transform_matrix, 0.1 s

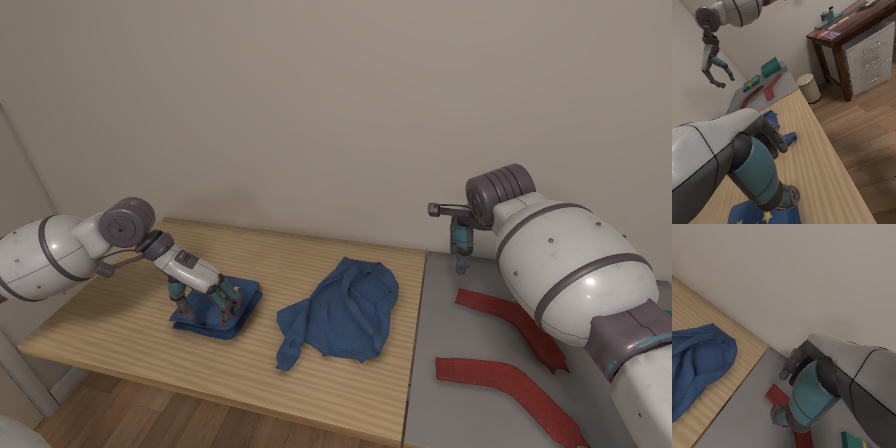R 927 -254 215, 0 0 -100, 97 24 0, 44, tips 21 26 153, 30 90 154, 6 90 154. L 630 215 137, 0 0 -100, -29 96 0, 59, tips 22 -18 153, 30 -98 154, 6 -97 155. Camera 226 -302 752, 75 37 -56, 42 -91 -4
right matrix: -0.241 0.971 0.000 0.927 0.971 0.241 0.004 -0.254 0.004 0.001 -1.000 0.215; gripper: 0.044; thumb: 0.021 0.026 0.153; index: 0.030 0.090 0.154; middle: 0.006 0.090 0.154
left matrix: -0.957 -0.292 -0.002 0.630 -0.292 0.957 -0.003 0.215 0.002 -0.002 -1.000 0.137; gripper: 0.059; thumb: 0.022 -0.018 0.153; index: 0.030 -0.098 0.154; middle: 0.006 -0.097 0.155

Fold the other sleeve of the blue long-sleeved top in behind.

right matrix: -0.240 0.971 -0.001 0.927 0.971 0.240 0.005 -0.254 0.005 0.000 -1.000 0.214; thumb: 0.022 0.026 0.153
left matrix: -0.968 -0.249 -0.002 0.636 -0.249 0.968 -0.003 0.189 0.002 -0.002 -1.000 0.131; gripper: 0.054; thumb: 0.022 -0.023 0.153; index: 0.030 -0.095 0.154; middle: 0.006 -0.095 0.155
